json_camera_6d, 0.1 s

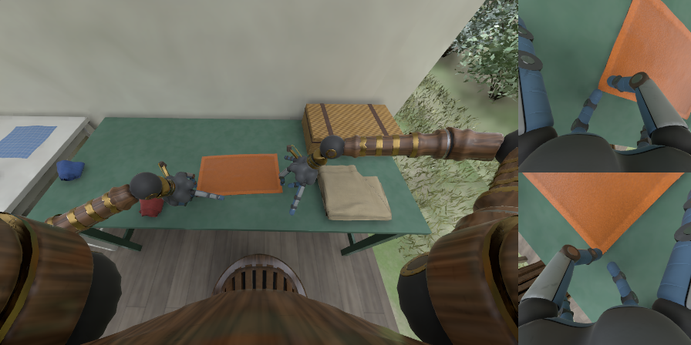R 130 54 808, -43 50 75, 90 24 36, 20, tips 0 -20 179, 146 0 158, 0 20 179, -144 0 159. L -302 81 789, 11 15 98, 23 -97 12, 21, tips 0 20 179, 143 0 160, 0 -20 179, -146 0 157. Base. Head 0 56. Camera 1553, 0 -56 -83
{"right": {"position": [0.130, 0.054, 0.808], "rotation": [0.006, -0.832, 0.555, 0.902, 0.244, 0.356], "gripper": 0.020, "thumb": [0.000, -0.020, 0.179], "index": [0.146, 0.000, 0.158], "middle": [0.000, 0.020, 0.179], "ring": [-0.144, 0.000, 0.159]}, "left": {"position": [-0.302, 0.081, 0.789], "rotation": [-0.966, -0.217, 0.141, 0.234, -0.965, 0.118], "gripper": 0.021, "thumb": [0.000, 0.020, 0.179], "index": [0.143, 0.000, 0.160], "middle": [0.000, -0.020, 0.179], "ring": [-0.146, 0.000, 0.157]}, "base": [0.000, 0.000, 0.000], "head": [0.005, 0.979]}

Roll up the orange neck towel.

{"right": {"position": [0.132, 0.047, 0.797], "rotation": [-0.038, -0.831, 0.555, 0.909, 0.202, 0.364], "gripper": 0.020, "thumb": [0.000, -0.020, 0.179], "index": [0.145, 0.000, 0.158], "middle": [0.000, 0.020, 0.179], "ring": [-0.146, 0.000, 0.158]}, "left": {"position": [-0.302, 0.074, 0.780], "rotation": [-0.980, -0.164, 0.114, 0.180, -0.972, 0.151], "gripper": 0.027, "thumb": [0.000, 0.025, 0.179], "index": [0.147, 0.000, 0.156], "middle": [0.000, -0.025, 0.179], "ring": [-0.146, 0.000, 0.157]}, "base": [0.000, 0.000, 0.000], "head": [0.005, 0.979]}
